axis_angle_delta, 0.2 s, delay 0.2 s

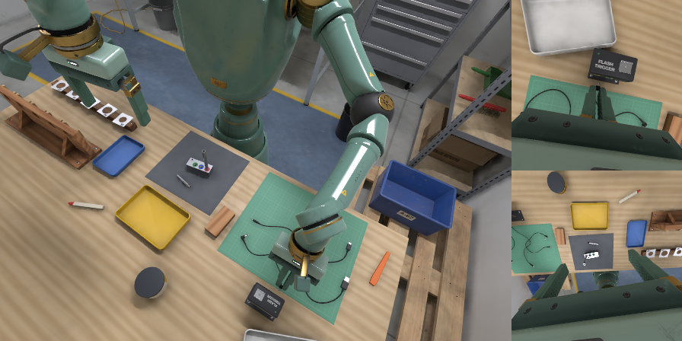R 536 23 348, 0 0 -100, 8 -100 0, 110. L 617 438 71, 42 -3 -91, -8 -100 -1, 6. Base. Camera 739 382 683, -51 -18 -84, -43 90 7

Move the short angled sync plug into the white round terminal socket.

right position: 0.0 0.0 0.0
left position: 0.3 -1.5 0.1; gripper: 0.0
base: 0.0 0.0 0.0
